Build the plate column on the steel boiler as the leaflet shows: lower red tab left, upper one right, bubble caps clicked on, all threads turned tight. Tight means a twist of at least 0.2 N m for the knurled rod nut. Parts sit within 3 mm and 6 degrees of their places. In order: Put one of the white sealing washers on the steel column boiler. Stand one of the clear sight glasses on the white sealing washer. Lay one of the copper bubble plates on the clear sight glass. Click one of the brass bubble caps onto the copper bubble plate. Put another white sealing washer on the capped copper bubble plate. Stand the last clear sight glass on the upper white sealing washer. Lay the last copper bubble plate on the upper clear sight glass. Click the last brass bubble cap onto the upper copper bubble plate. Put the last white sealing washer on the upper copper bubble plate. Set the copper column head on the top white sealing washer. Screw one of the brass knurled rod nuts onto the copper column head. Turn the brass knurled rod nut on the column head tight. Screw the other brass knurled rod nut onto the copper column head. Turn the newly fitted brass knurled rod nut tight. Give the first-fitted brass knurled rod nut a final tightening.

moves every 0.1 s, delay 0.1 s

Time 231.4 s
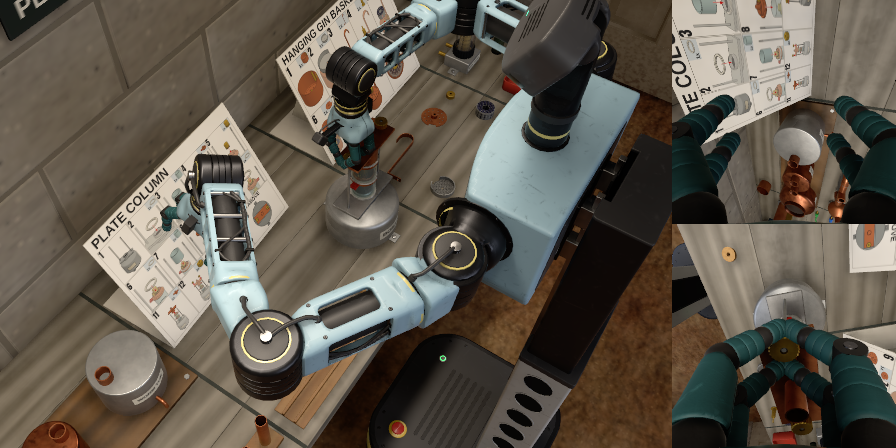C555 R509769479500600499445501583000t519496630i519506631m481504630r481497630e564721532 L441764427468594514577534447079t519548631i519453631m481452631r481548631e483712347

R501500500501581500500
R501500500501577500500r500527481e499502499
R501500500500557500500t499513493i500479487m500480488r500519488
R501500500500533500500t499500498i500495496m500496496r500502497
Rt499491501i500507500m500507500r500490501
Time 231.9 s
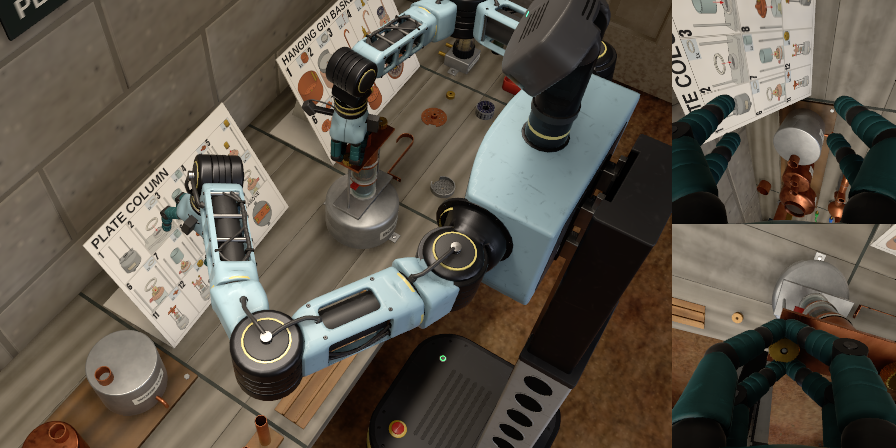C555 R509769479500600500539500592000t519496630i519506631m481506631r481497630e564722531 L441764427468594514577534447079t519548631i519453631m481452631r481548631e483712347

Rt500490501i500509501m500508501r500489501
Rt500492501i500508501m500507501
R502499500r500494501
hold
Rr500499500
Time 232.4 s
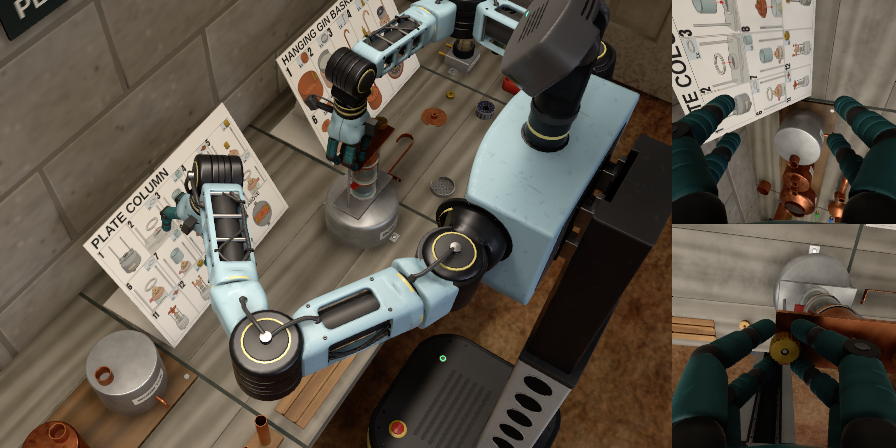C555 R509769479500600500545500589013t519485631i519514631m481514631r481486631e564722531 L441764427468594514577534447079t519548631i519453631m481452631r481548631e483712347

hold
hold
R501494500
R501489500500497501500t500494500i500506500m500506500r500494500
R502486500500478501500t500491500i500509500m500509500r500490500
R502486500500456500500
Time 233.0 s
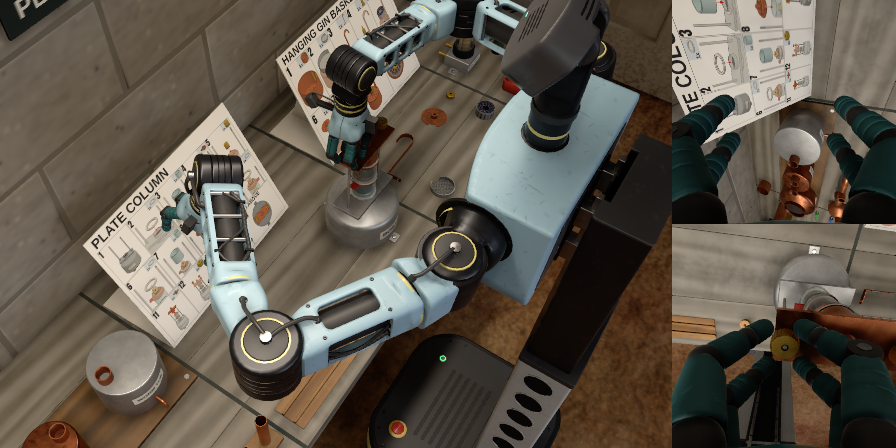C555 R509767479500600500540500592022t519481631i519519631m481519631r481481631e564721531 L441764427468594514577534447079t519548631i519453631m481452631r481548631e483712347

R502490501500438500500t500495500
R501495501500430500500
R501498501500427500500e500497500
R501499500500426500500i500501500m500501500
R502499500500426500500
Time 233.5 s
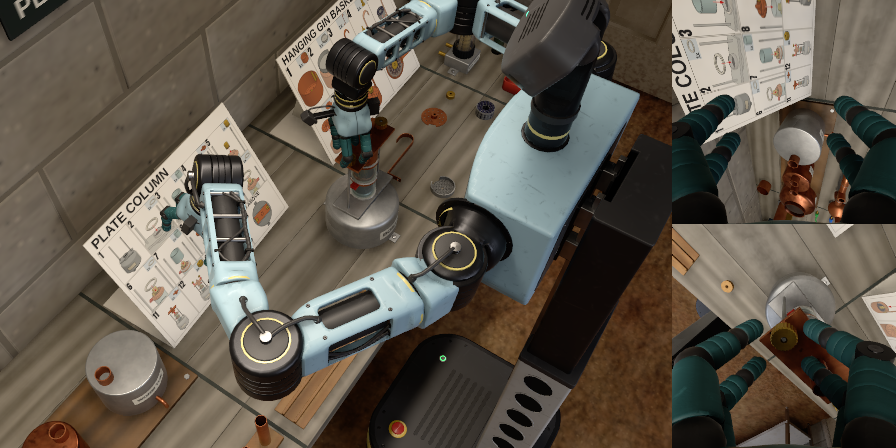C555 R509764479500600500452500588031t519476631i519524631m481524631r481476631e564719531 L441764427468594514577534447079t519548631i519453631m481452631r481548631e483711347

R502500500500426500500
R502500500500426500500e500495501
R502500500500425500500
R501499500500425500500
R501499501500425500500
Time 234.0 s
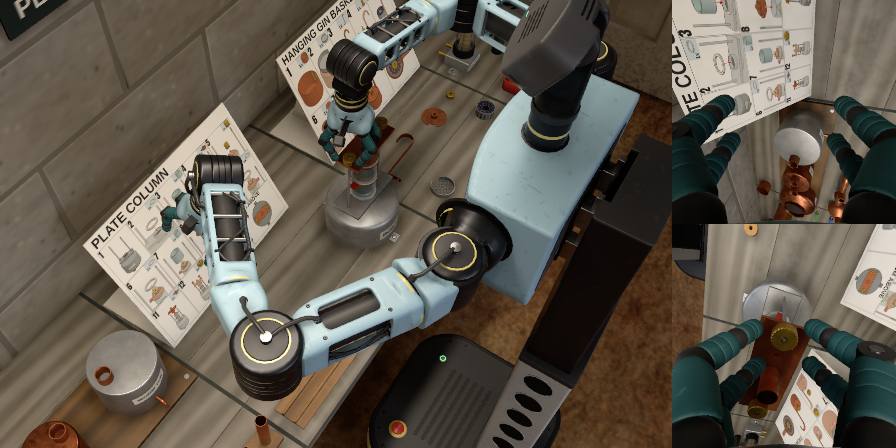C555 R509765479500600500400500506032t519476631i519524631m481524631r481476631e564718532 L441764427468594514577534447079t519548631i519453631m481452631r481548631e483712347

R501499501500426500500
R502499501500426500500
R502499500500426500500e500497500
R502500500500426500500
R501500500500425500500
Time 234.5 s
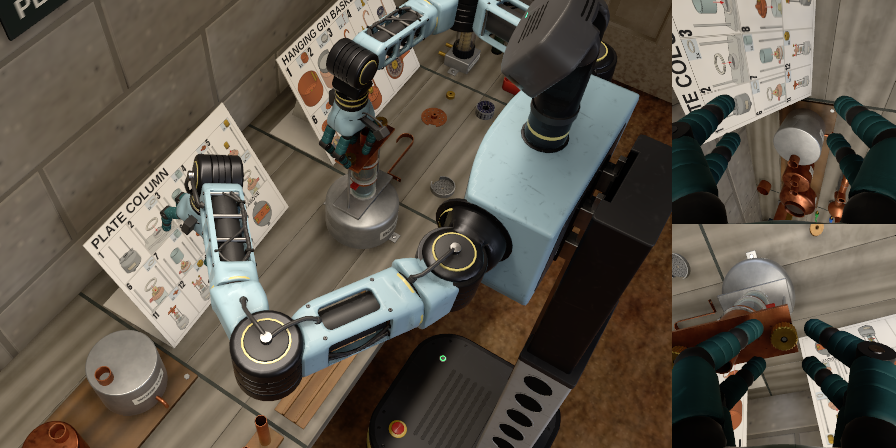C555 R509764479500600500443500418032t519476631i519524631m481524631r481476631e564718532 L441764427468594514577534447079t519548631i519453631m481452631r481548631e483712347

R501500500500425500500
R501500500500425500500
R502499500500426500500e500498500
R502499500500426500500
R502499500500426500500
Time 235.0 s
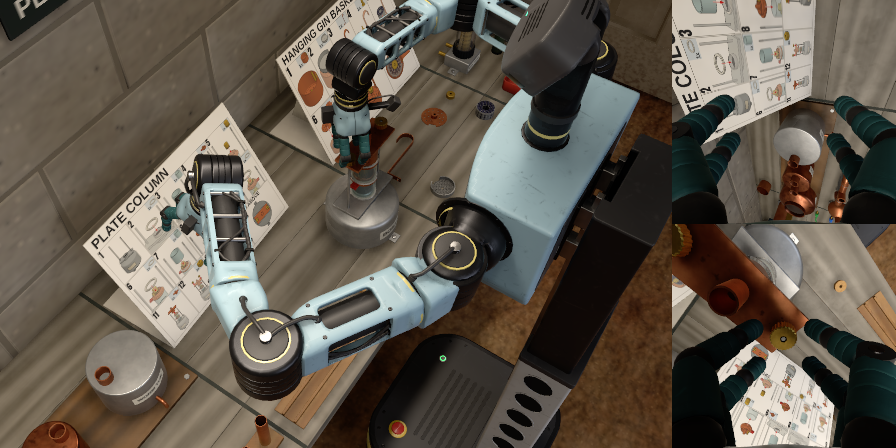C555 R509764479500600500540500408032t519476631i519524631m481524631r481476631e564717532 L441764427468594514577534447079t519548631i519453631m481452631r481548631e483711347

R501500498500425500500
R500500496500425501500e497496498
R502500492500426501500
R504499490500426501500
R508499490500426500500
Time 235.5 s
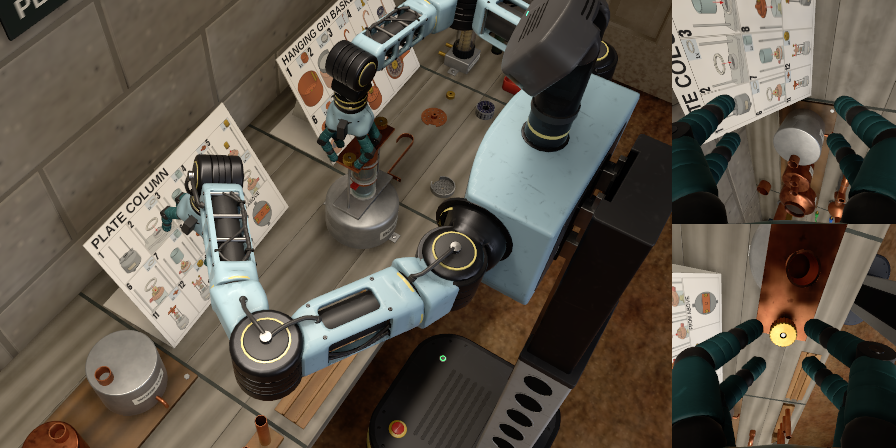C555 R509765477500600500599500486032t519476631i519524631m481524631r481476631e563716531 L441764427468594514577534447079t519548631i519453631m481452631r481548631e483712347

R510500493500429500500
R509502496500448500500
R506504498
R503508499
R502511500
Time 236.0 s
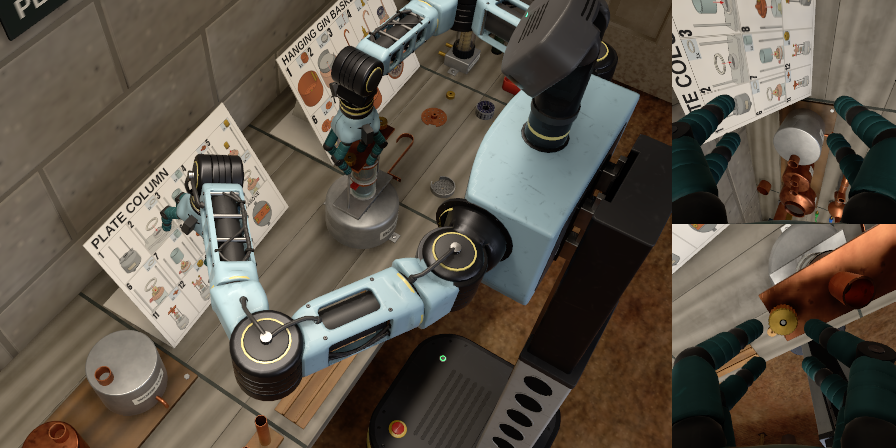C555 R511766475500600500587500549032t519476631i519524631m481524631r481476631e563717531 L441764427468594514577534447079t519548631i519453631m481452631r481548631e483712347

R501512500
R501511501500499500500
hold
R502504500
hold
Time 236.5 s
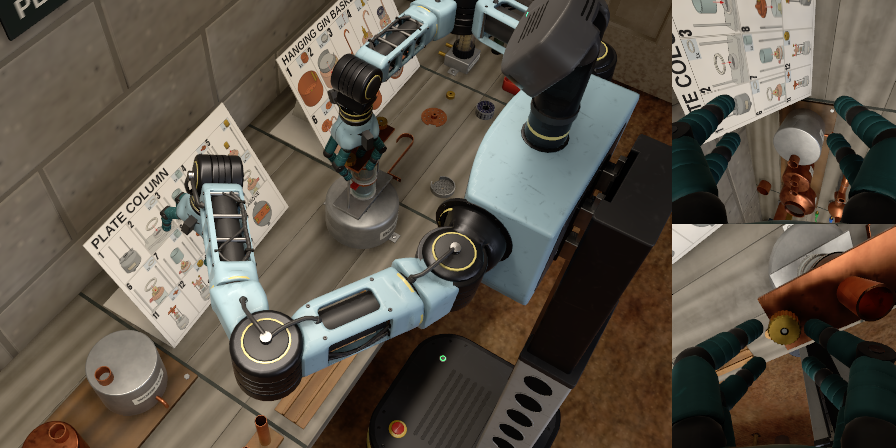C555 R511770475500600500586500550032t519476631i519524631m481524631r481476631e563719531 L441764427468594514577534447079t519548631i519453631m481452631r481548631e483712347

hold
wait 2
R502500501500500501500
Rt500505500i500494500m500494500r500506500
hold
Rt500505500r500506500
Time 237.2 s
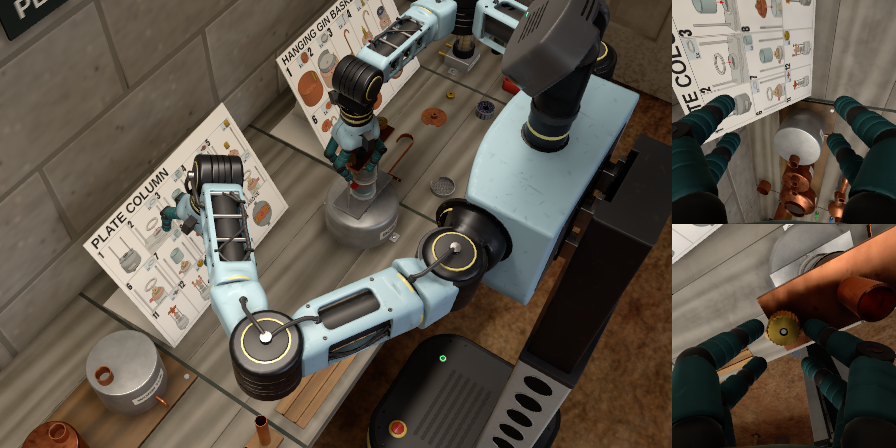C555 R512770475500600500586500550025t519479631i519521631m481521631r481479631e563719531 L441764427468594514577534447079t519548631i519453631m481452631r481548631e483712347

R501499500t500505500i500494500m500494500r500506500
Rt500501500i500499500m500494500r500506500
Rr500506500
Rm500494500r500506500
Rm500494500r500506500
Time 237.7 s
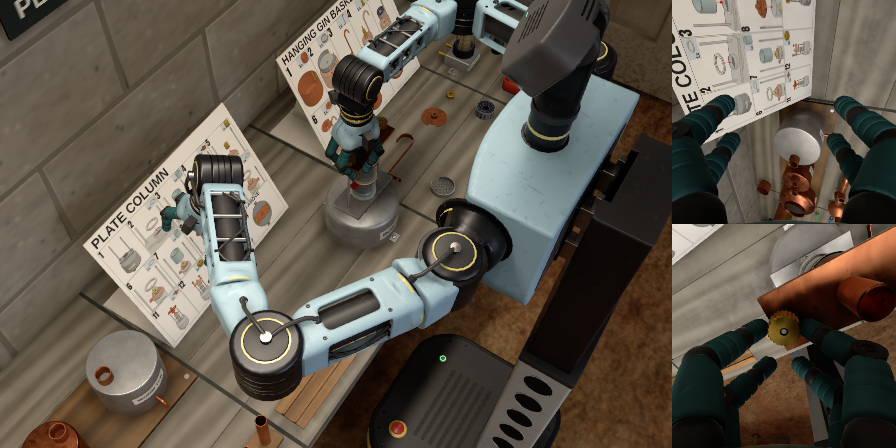C555 R511770475500600500586500550023t519480632i519520632m481513631r481487631e563719531 L441764427468594514577534447079t519548631i519453631m481452631r481548631e483712347

Rm500494500r500506500
Rm500494500r500506500
Rm500494500r500506500
Rt500513495i500480492m500484491r500516491
Rt500524489i500464481m500470478r500531478
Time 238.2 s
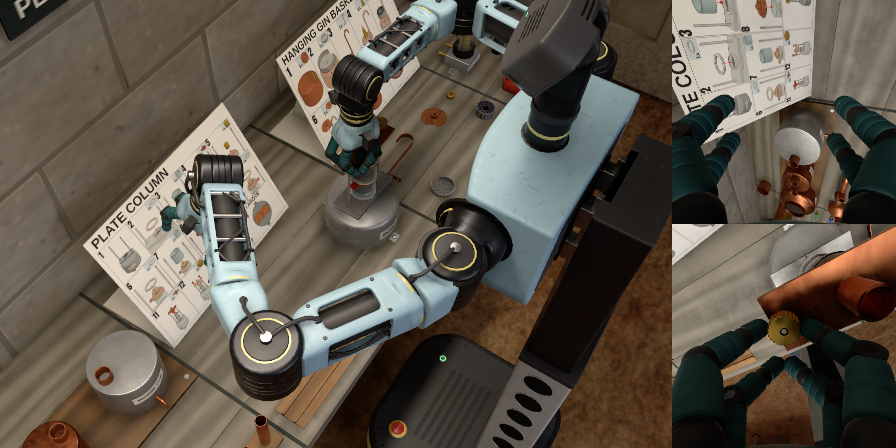C555 R511770475500600500586500550019t519483631i519518631m481505630r481495631e563719531 L441764427468594514577534447079t519548631i519453631m481452631r481548631e483712347

Rt500531482i500455468m500461464r500539464
R501499500500502500500m500462466r500538466
R500499500500511501500t500530483i500456468
R499499499500522501500t500529484e498498498
R497499499500531501500
R497499499500535500500
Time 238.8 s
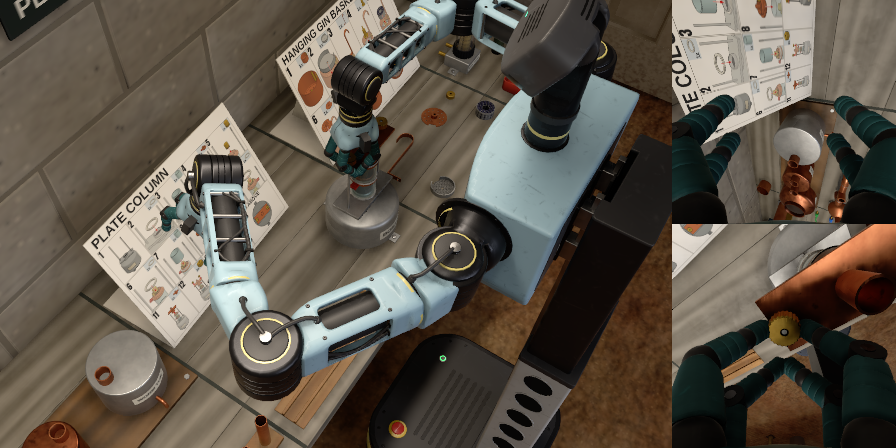C555 R511770474500600500594500534018t519483630i519518631m481505630r481496630e563719531 L441764427468594514578534447079t519548631i519453631m481452631r481548631e483711347

R496499499499536500500
R496499500499536500500
R496499501500536501500
R497499501500536501500
R497499501500536501500e498497499
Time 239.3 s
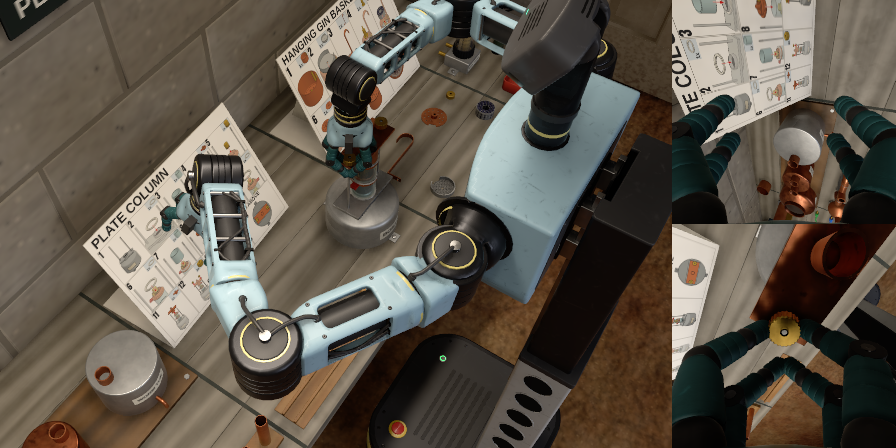C555 R508770474500600500599500485018t519483630i519518631m481505630r481496630e562720529 L441764427468594514577534447079t519548631i519453631m481452631r481548631e483711347

R497499502500537500500
R497499503500537500500
R497499503500537500500
R498498503500536501500
R498498504500534501500
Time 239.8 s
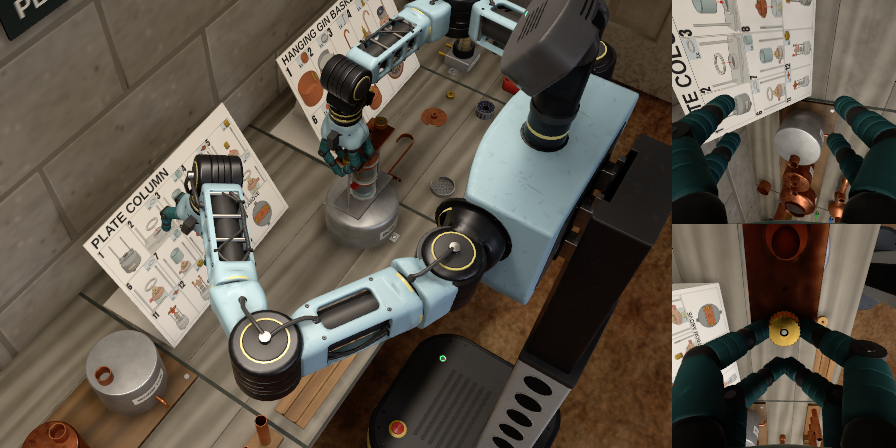C555 R506770475500600500580500440018t518483630i519517631m481505630r481496630e561720529 L441764427468594514577534447079t519548631i519453631m481452631r481548631e483712347

R499499503500525500500
R500499502500515500500
hold
hold
hold
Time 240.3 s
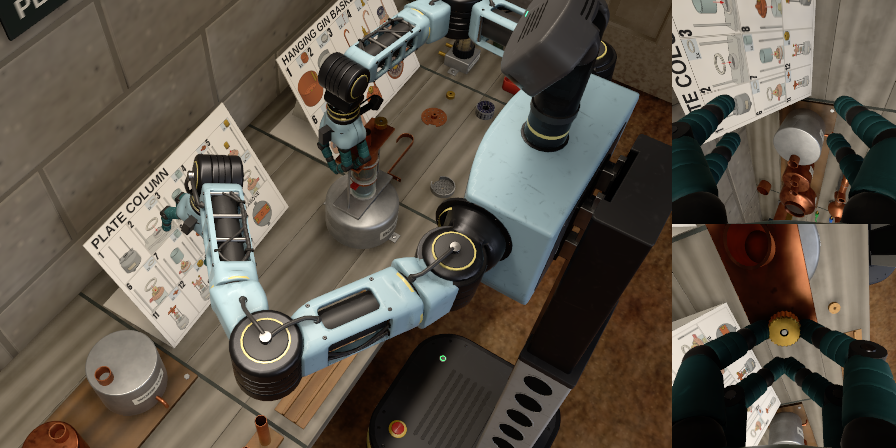C555 R506770476500600500565500424018t518483630i519518631m481505630r481496630e561720529 L441764427468594514577534447079t519548631i519453631m481452631r481548631e483712347

hold
hold
hold
R503498500
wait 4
R502498501500506500500
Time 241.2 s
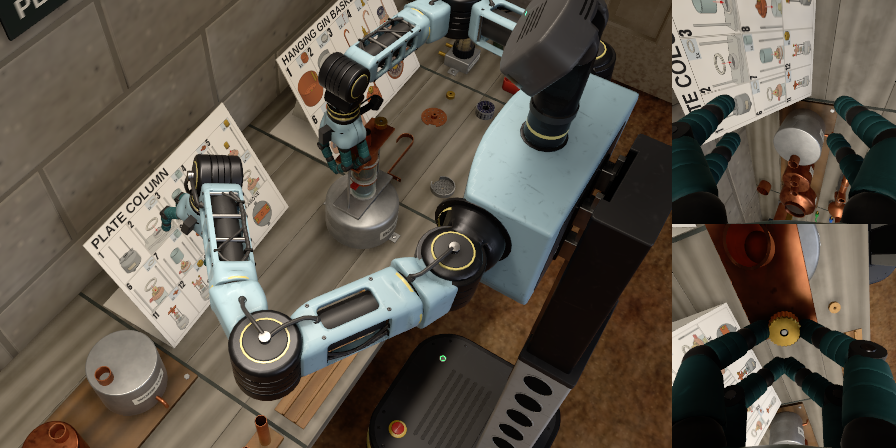C555 R506770476500600500565500424018t518483630i519517631m481505630r481496630e561720529 L441764427468594514577534447079t519548631i519453631m481452631r481548631e483712347

R501498502500517500500
R500498504500527500500
R500498505500533500500
R500498505500535500500
R501498505500536500500
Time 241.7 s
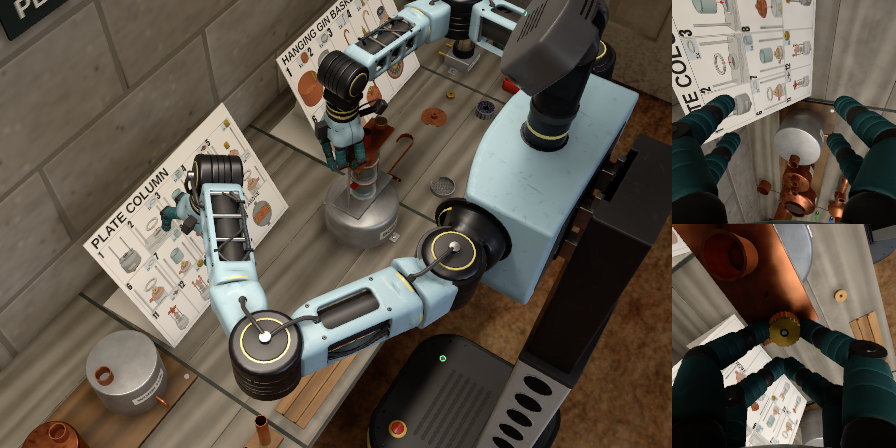C555 R505770477499600499538500407018t518483630i519518631m481505630r481496630e562721529 L441764427468594514577534447079t519548631i519453631m481452631r481548631e483712347

R501498506500537500500
R502498506500537500500
R502498505500531500500i499455467
R501498503500520500500
hold
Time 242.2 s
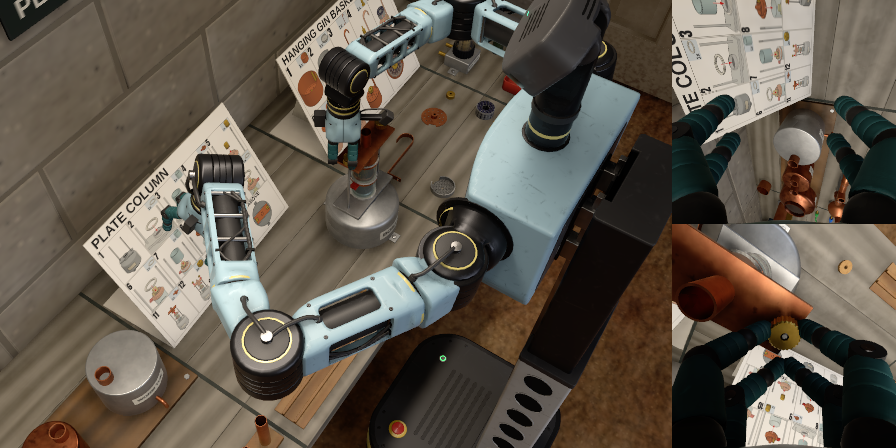C555 R506770479499600499495499400017t518484630i519517631m481505630r481496630e563722530 L442763427468594514577534447079t519548631i519453631m481452631r481548631e483712347

hold
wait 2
R501500500500500500500
Rt501528485i499456467
Ri499456467
Ri499456467
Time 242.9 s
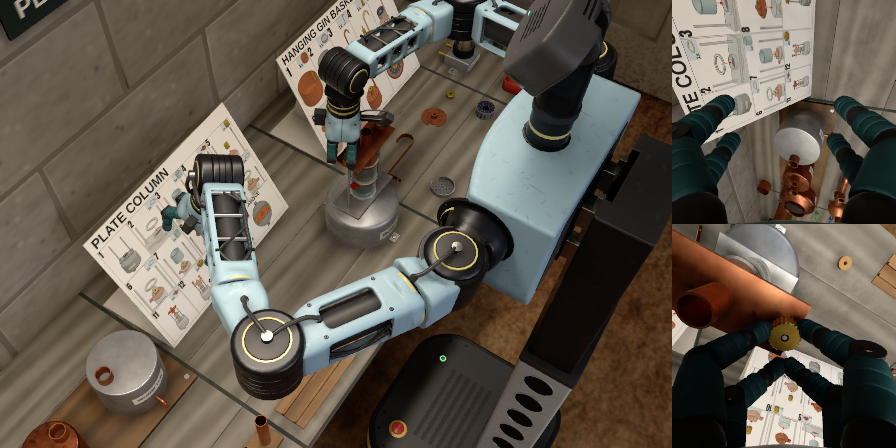C555 R506770479500600499493499400017t518484630i519517631m481505630r481496630e563722530 L441764427468594514577534447079t519548631i519453631m481452631r481548631e483712347

R501500500500500500500i499456467
Ri499456467
R498499501t499526486i500458468m500463467
Ri500460469m500464467r500536466
Rt499524487i500461471m500466469r500534468
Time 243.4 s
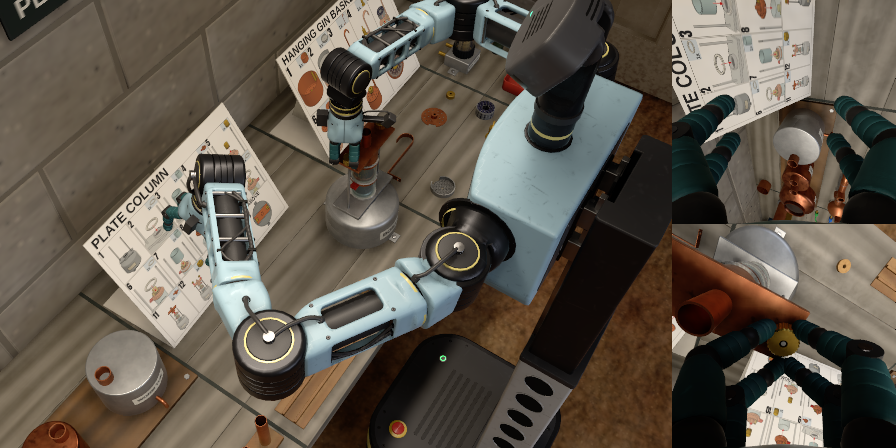C555 R507770479501600499493499400011t520486629i519514630m481505630r481496630e563722530 L442763427468594514577534447079t519548631i519453631m481452631r481548631e483712347

Rt499512495i500479489m500483488r500517488
Rt500499500i500501500m500504500r500496500
Rt500498500i500502500m500507501r500494501
Rt500496500i500503500m500509501r500492501
Rt499490501i500508500m500518501r500482501
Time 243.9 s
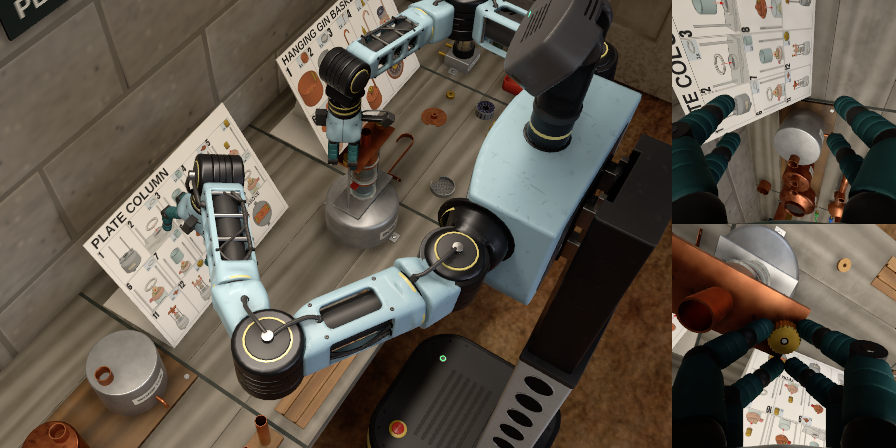C555 R506770479501600499493499400019t520483629i519519631m481510630r481490630e563722530 L441764427468594514577534447079t519548631i519453631m481452631r481548631e483712347

Rt499488501i500509500r500483501
Rt499489501i500509500m500512501r500487501
Rt499499500i500502500r500494500
Rt499503500i500498500m500502500r500498500
hold
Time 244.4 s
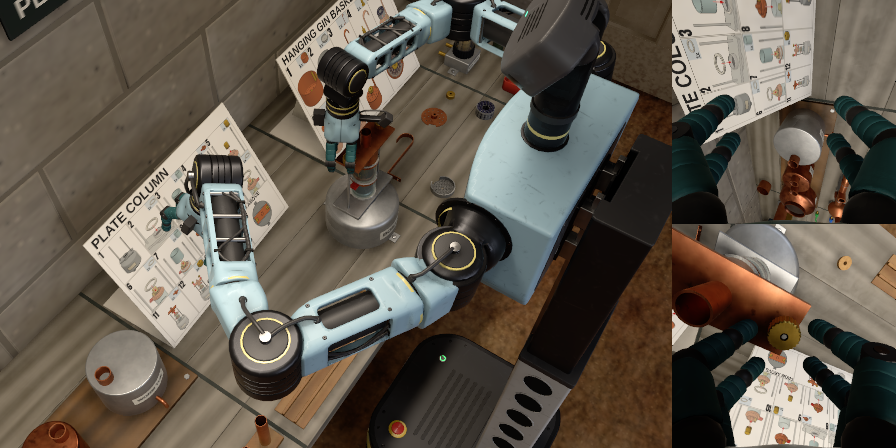C555 R506770479500600499493500400036t519474630i519526631m481525631r481474631e562722530 L441764427468594514577534447079t519548631i519453631m481452631r481548631e483712347

Rr500501500
Rm500499500
hold
Rr500501500
hold
R501494500500501501500
R499484501500502501500
R500474502500504501500
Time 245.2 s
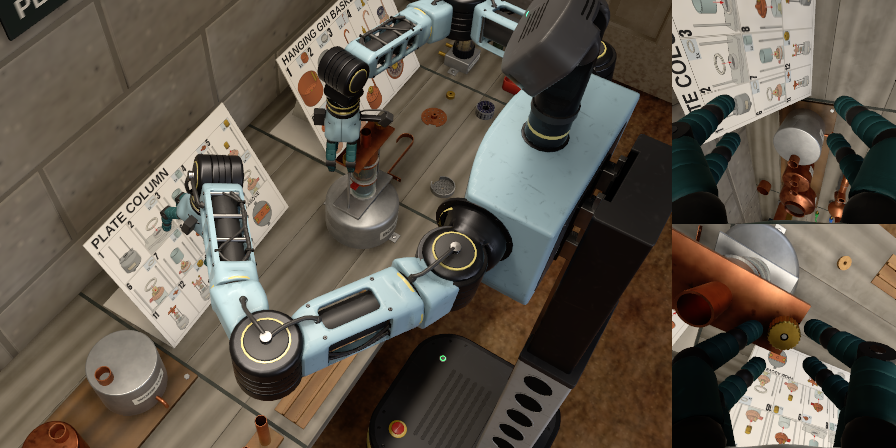C555 R505768479500600499492499400032t518476630i519524631m481525631r481475631e562721530 L441764427468594514577534447079t519548631i519453631m481452631r481548631e483712347

R502467505500508500500
R508469512500513500500
R515477521500518500500
R522486531500524500500
R528494541500531500500
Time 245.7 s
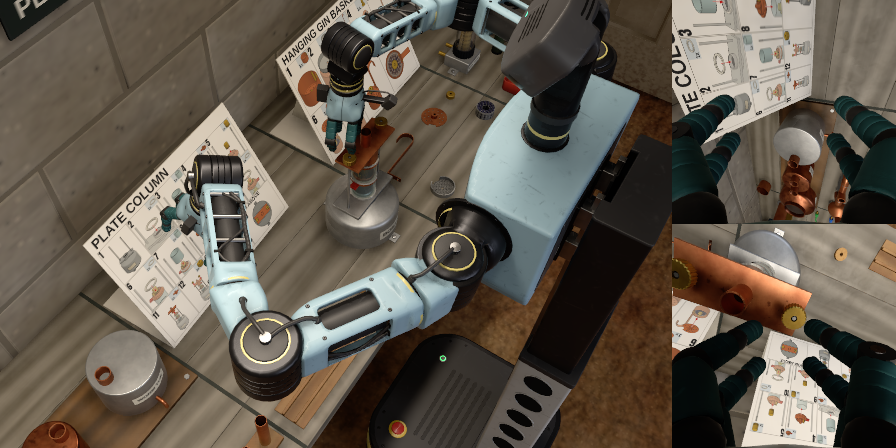C555 R508758485499600500474499403032t518476630i519524631m481525631r481476631e566718534 L441764427468594514577534447079t519548631i519453631m481452631r481548631e483712347

R531498546500535500500
R533499547500537499500
R531503543500534499500e544499521
R527507537500529499500
R520516528500523499500
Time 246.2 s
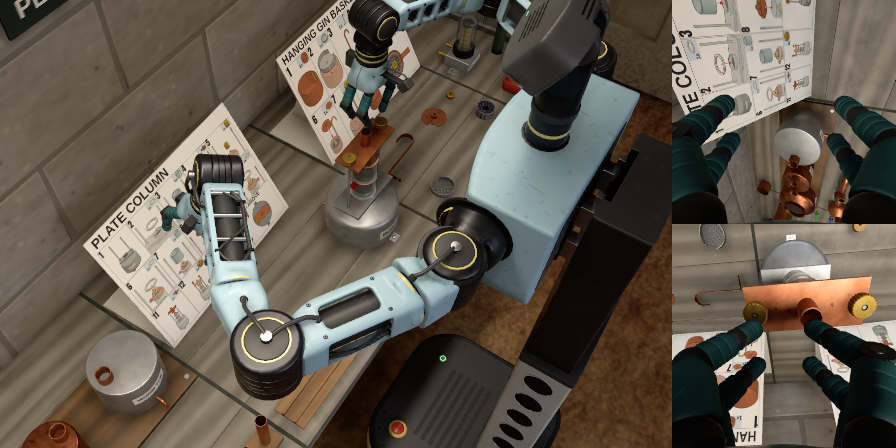C555 R520758502499600500434499425032t518476630i519524631m481525631r481476631e583718543 L441764427468594514577534447079t519548631i519453631m481452631r481548631e483712347

R513526518500517499500
R507530509500511499500
R503528504
R502520501
hold
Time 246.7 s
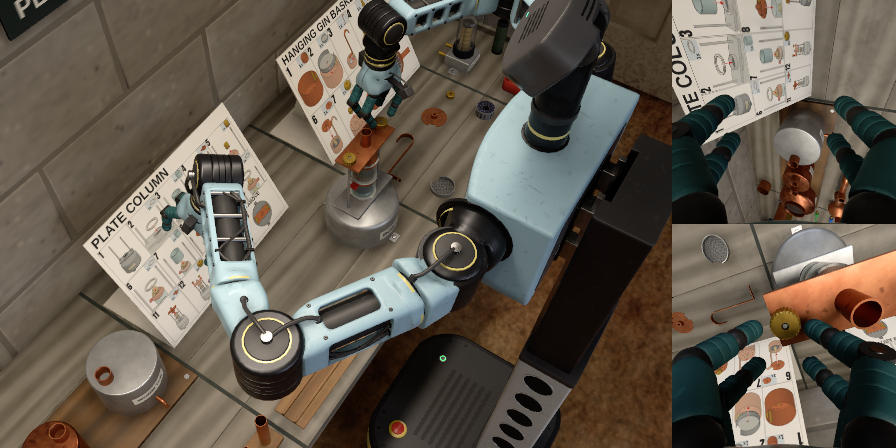C555 R522768507500600499423500437032t518476630i519524631m481525631r481476631e589722545 L441764427468594514577534447079t519548631i519453631m481452631r481548631e483712347

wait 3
R501500500
hold
hold
R500500500
hold
hold
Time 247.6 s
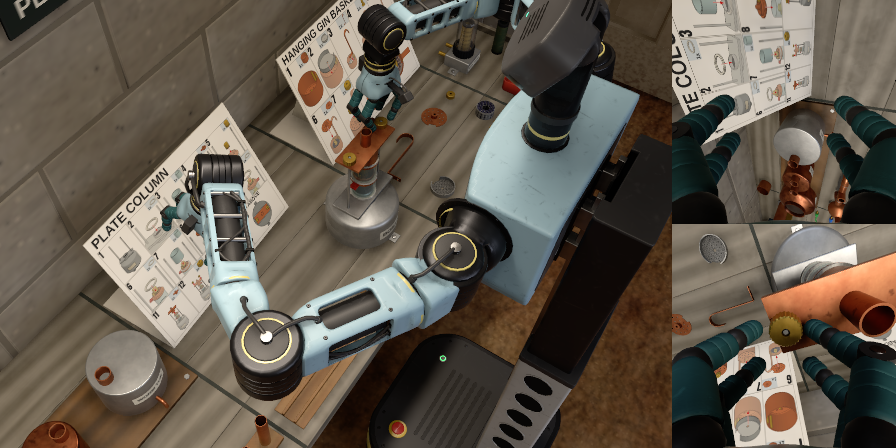C555 R522770507500600500423500437032t518476630i519524631m481525631r481476631e589722545 L441764427468594514577534447079t519548631i519453631m481452631r481548631e483712347

R501500499
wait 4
R501499500r500501500
Rt500503500i500496500m500496500r500505500
R501499500501500500500
R501499500t500503500i500496500m500496500r500505500
Rt500503500i500496500m500496500r500505500
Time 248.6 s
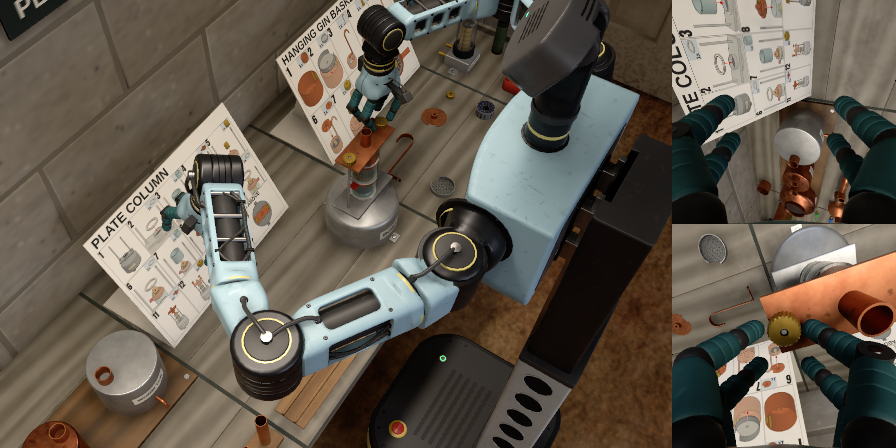C555 R522770507500600500423500437027t518478630i519521631m481522631r481479631e588722544 L441764427468594514577534447079t519548631i519453631m481452631r481548631e483712347

Rt500503500i500496500m500496500r500505500
Rt500503500i500501500m500496500r500505500
Rt500503500i500501500m500496500r500505500
Rt500498500m500496500r500505500
Rm500496500r500505500
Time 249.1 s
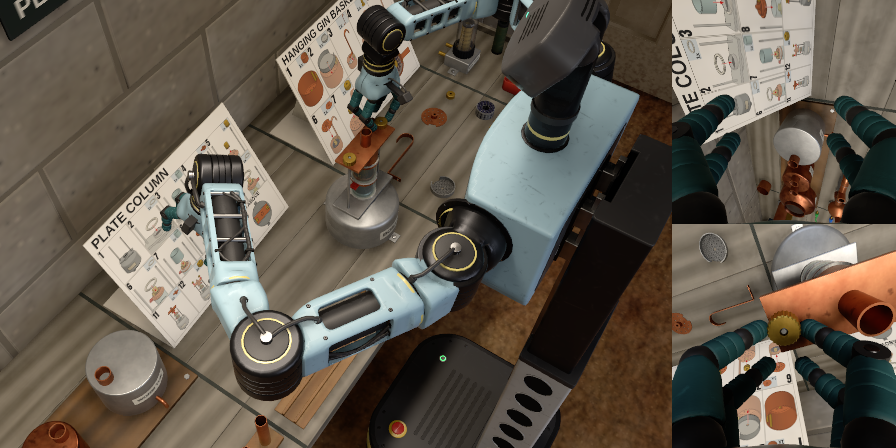C555 R522770507500600501423500437023t518481631i519521631m481516631r481486631e588722544 L441764427468594514577534447079t519548631i519453631m481452631r481548631e483712347

Rm500496500r500505500
Rm500496500r500505500
Rm500496500r500505500
Rt500499500m500501500r500505500
Rt500506499i500489497m500491497r500509496
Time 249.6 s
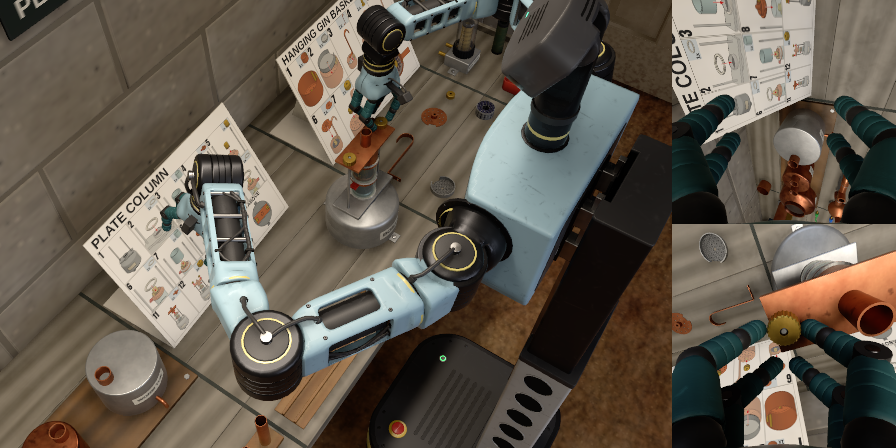C555 R522770507500600500423500437026t518478631i519521631m481511631r481493631e588722544 L441764427468594514577534447079t519548631i519453631m481452631r481548631e483712347

Rt500519493i500471487m500474485r500525484
Rt500503501i500501501m500497501r500500501
Rt500497501m500498501
Ri500503500
Ri500501500m500495500r500501500
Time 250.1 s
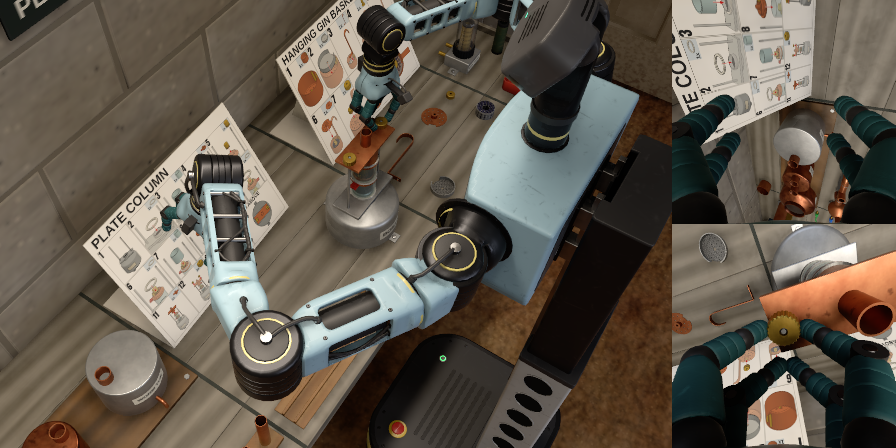C555 R522770507500600500423500437024t518480631i519520632m481509631r481495631e588722544 L441764427468594514577534447079t519548631i519453631m481452631r481548631e483712347

Rt500512496i500481493m500484492r500517491
Rt500524490i500465482m500469479r500532477
Rt500531483i500455469m500460464r500541462
Ri500457470m500461466
Rr500540464
R502499500500506500500
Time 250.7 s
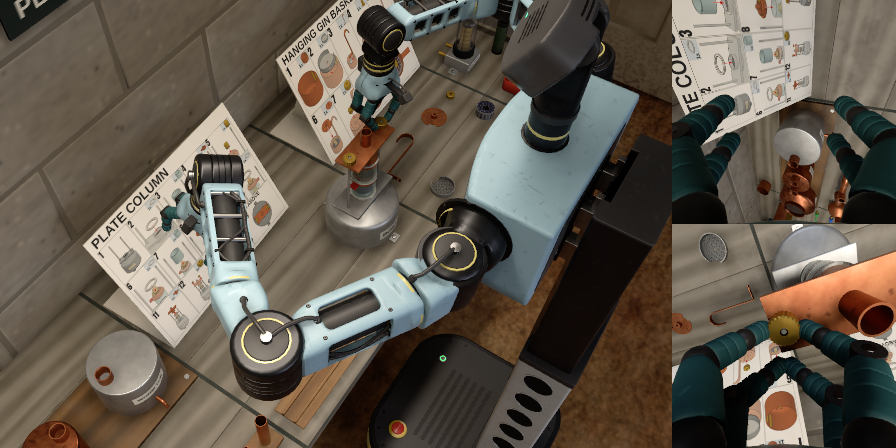C555 R522770507500600500423500437018t518483630i519517631m481505630r481496631e588722544 L441764427468594514577534447079t519548631i519453631m481452631r481548631e483712347

R503499501500516500500t501528485
R504499502500524500500
R505499502500529500500
R505499501500525500500
R504499501500517500500
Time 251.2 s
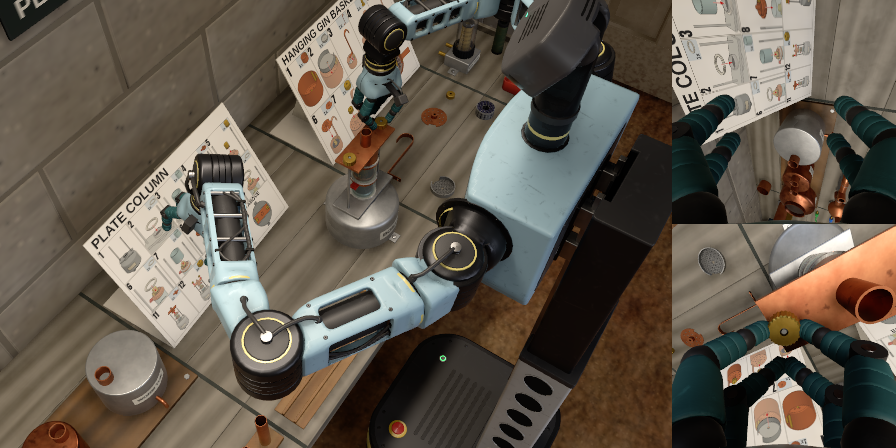C555 R523770507500600500410500457018t518483630i519517631m481505630r481496631e590723545 L441764427468594514577534447079t519548631i519453631m481452631r481548631e483712347

hold
hold
hold
hold
hold
hold
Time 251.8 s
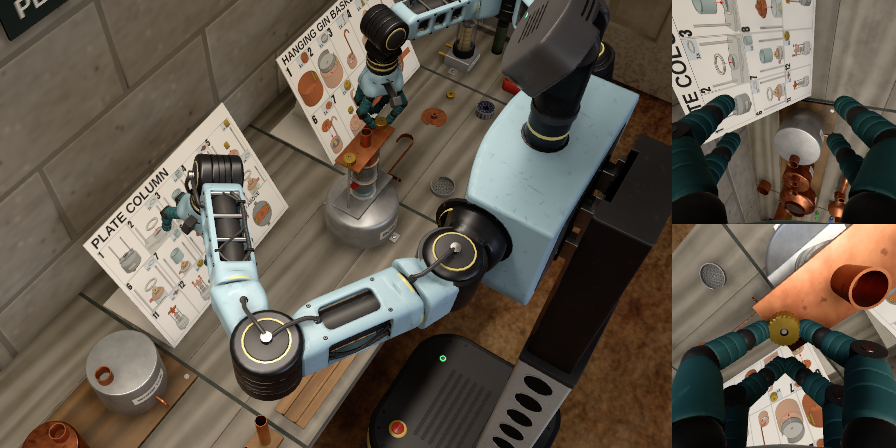C555 R524770507500600500406500466018t518483630i519518631m481505630r481496631e590723545 L441764427468594514577534447079t519548631i519453631m481452631r481548631e483712347

hold
hold
R502498500
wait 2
Rt500520490i500467481m500470478r500531477
Rt500506498i500489496m500490495r500510495
Rt500499500i500501500m500501500r500499500
Rt500497500i500503500m500503500r500497500
Rt501495500i500505500m500506500r500494500
Rt501490501i500508500m500515500r500483500
Rt501493501r500483500
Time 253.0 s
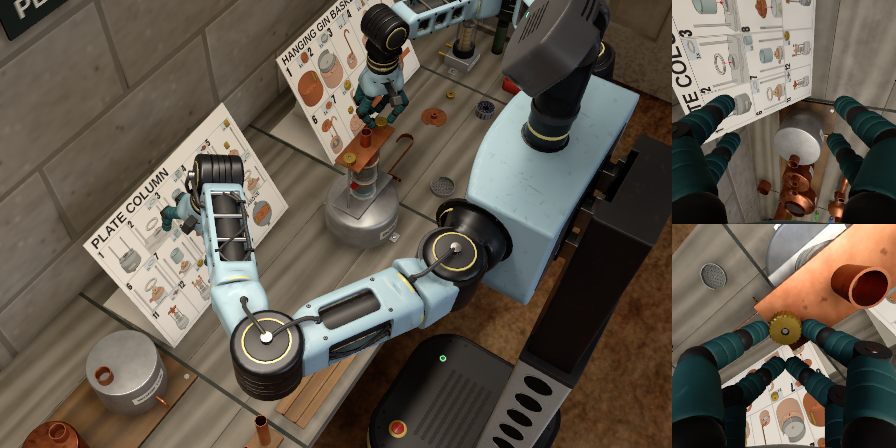C555 R524769507500600500406500467027t518479630i519522631m481510631r481492631e590723545 L441764427468594514577534447079t519548631i519453631m481452631r481548631e483712347

Rt500499501i500502500m500511500
R501500499i500498500m500506500
hold
hold
hold
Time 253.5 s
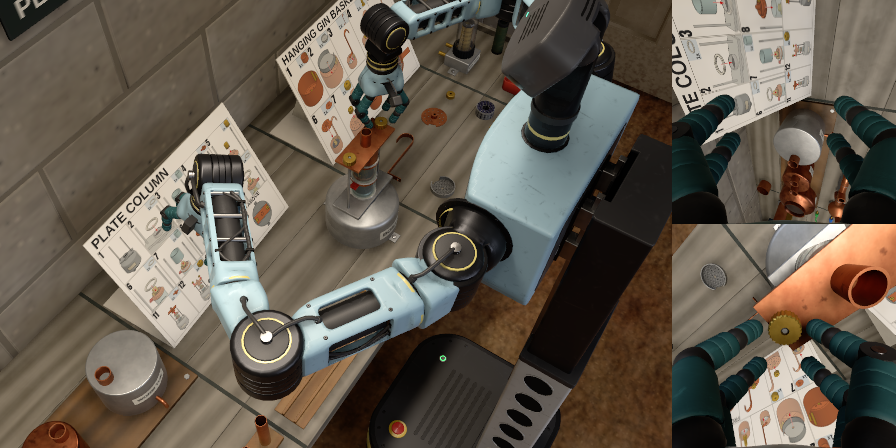C555 R524770507500600500406500467032t518476631i519524631m481524631r481476631e590723545 L441764427468594514577534447079t519548631i519453631m481452631r481548631e483712347

hold
R501498500
R501490500
R501479500t500494500i500506500m500506500r500494500
R502469501500500501500t500482500i500518500m500518500r500482500
R503465504501500502500t500472500i500528500m500528500r500472500
R506473512502500503500m500524500
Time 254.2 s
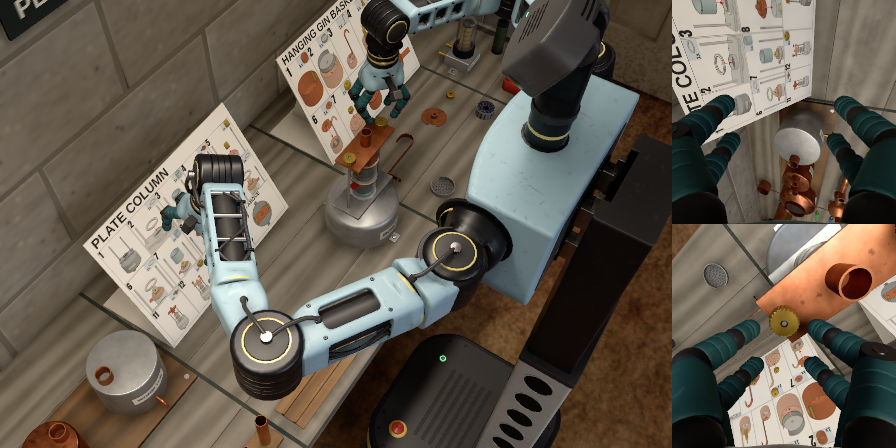C555 R524763508499600500406500467051t518466631i519533631m481533631r481467631e590720545 L441764427468594514577534447079t519548631i519453631m481452631r481548631e483712347

R510486523504500506500e524490506
R515503537507500511500
R520516549510500515500
R524526560512500515500t500499500
R526531568513500512500
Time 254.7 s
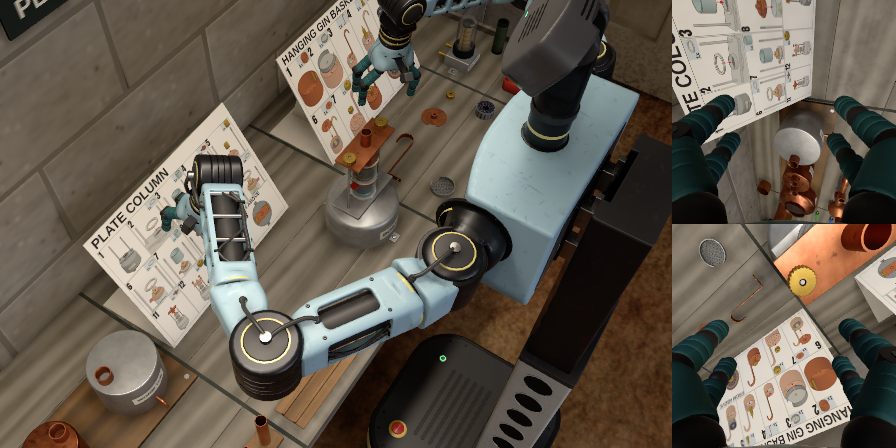C555 R528761520487599508406490467089t518447631i519552631m481552631r481448631e607719548 L441764427468594514577534447079t519548631i519453631m481452631r481548631e483712347

R526532571512501507500
R526532572510501502500
R523530565508501500500
R521526557507501500500
R517520544
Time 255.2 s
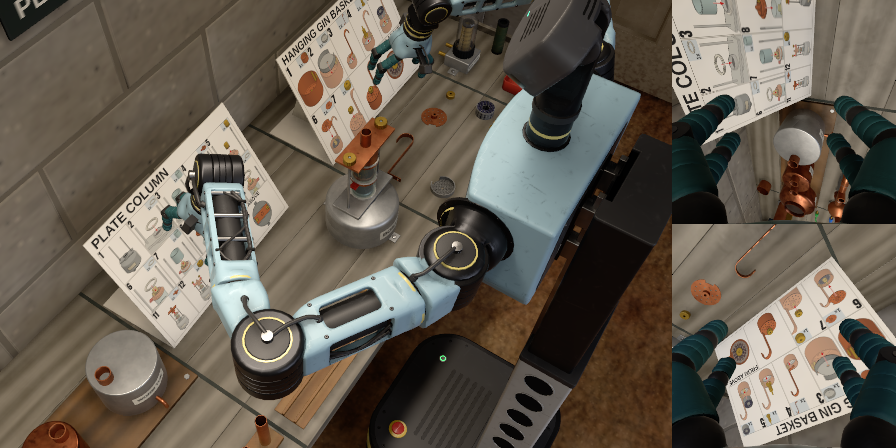C555 R536774547479596521407487466090t518447631i519553631m481553631r481447631e625719545 L441764427468594514577534447079t519548631i519453631m481452631r481548631e483712347

R513514531504500501500
R507508518503500501500
R504504509
hold
hold
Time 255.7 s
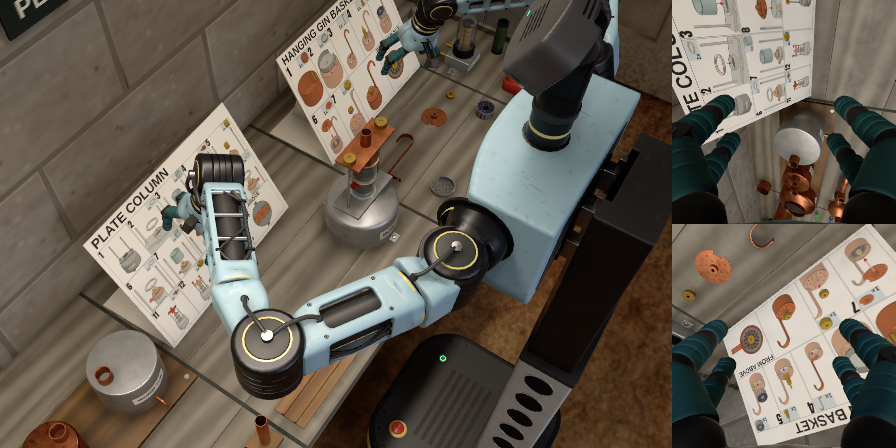C555 R540778558478594525407488465090t518447631i519553631m481553631r481447631e628719544 L441764427468594514577534447079t519548631i519453631m481452631r481548631e483712347

hold
hold
hold
R500500499
R500500498
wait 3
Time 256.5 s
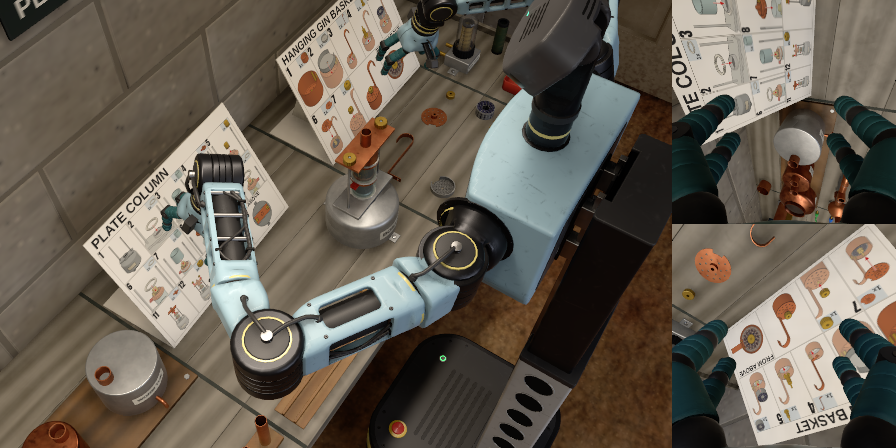C555 R540779558478594525407488465090t518447631i519553631m481553631r481447631e628719544 L441764427468594514577534447079t519548631i519453631m481452631r481548631e483712347

hold
hold
hold
hold
hold
